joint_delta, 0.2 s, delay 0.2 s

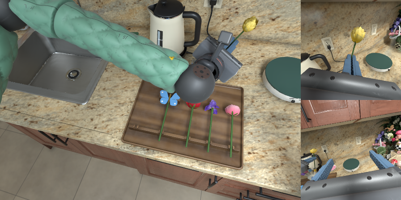R joints 29 47 39 138 -123 89 11, 537 -553 353, 100 2 -7, 3 -100 7, 110. L joints 114 12 -100 112 26 -77 -99, 758 -233 255, 94 -29 -16, -33 -88 -34, 3. Torso joints 541. Camera 296 -197 631, 48 25 -84, 36 -93 -7

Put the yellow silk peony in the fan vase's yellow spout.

L495503498500506499500502
